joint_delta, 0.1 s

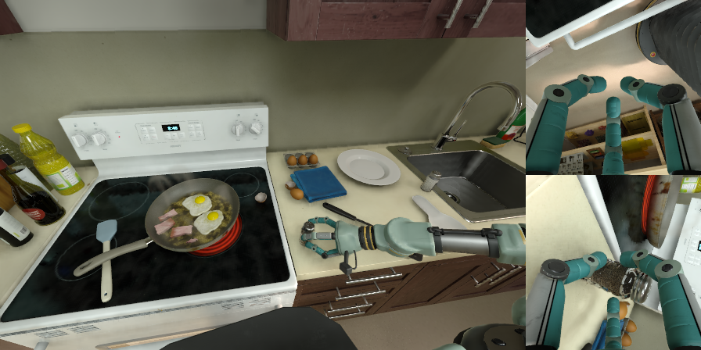R joints 44 81 -84 122 133 -6 -42, 404 -249 103, 51 70 -50, 66 5 75, 52, tips 0 -17 147, 15 8 147, -58 33 147. L joints 135 83 -117 134 -116 123 -81, 299 380 286, 0 0 -100, 0 -100 0, 20, tips 0 18 147, 15 -9 147, -15 -9 147. Torso joints 464. Base. Head -15 40. Camera 106 -23 649, 74 -20 -64, -27 -96 0

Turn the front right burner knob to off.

R518521486523488502517501t500500500i500500500m499501501 L500500500500500500500499t500500499i500500500m500500500 B500500500 E500500
